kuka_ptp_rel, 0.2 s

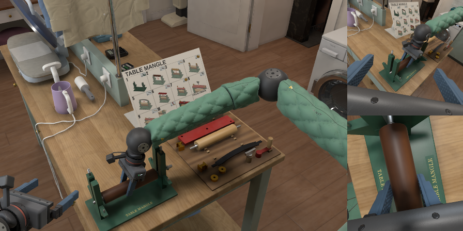R joints 96 12 -103 92 -82 58 -10, 753 227 79, 2 34 -94, 100 -5 0, 43. L joints -45 83 62 119 -47 49 -40, 630 471 364, 53 -76 -37, -82 -58 0, 110. Torso joints 687. Base. Camera 1 536 1032, 64 -45 -62, -58 -81 -1

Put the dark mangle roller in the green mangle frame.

R: PTP_REL {A1 -0.01, A2 -0.14, A3 0.02, A4 -0.08, A5 -0.02, A6 0.02, A7 0.07}
R: GRIP(33.4)
